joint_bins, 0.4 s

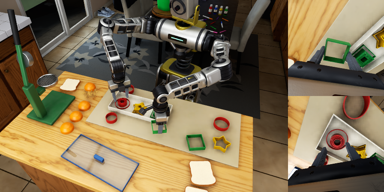R joints 105 29 -115 87 -75 73 -4, 496 -133 1013, 0 2 -100, -84 54 1, 60. L joints 101 22 -113 68 -74 77 -9, 550 142 1010, 0 1 -100, -78 -62 -1, 67. Torso joints 480. Base. Camera 1139 438 1843, -60 -39 -69, -54 84 -1

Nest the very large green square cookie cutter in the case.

111 107 140 64 135 125 89 174 141 140 128 194 121 120 128 132 128 128 128 128
